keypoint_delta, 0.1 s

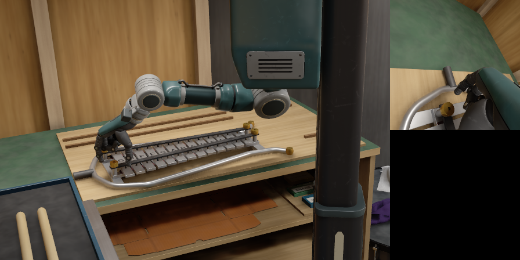R -247 625 1401, -4 100 2, -95 -4 32, 42, tips 15 7 124, 15 86 126, 6 44 73, -10 41 64, -21 38 57. Base. Camera 692, -2 37 93, 100 5 0

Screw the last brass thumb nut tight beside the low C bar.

R500500500496500501504501498t500500500i500500500m500500501r500500502l500501501 B500500500
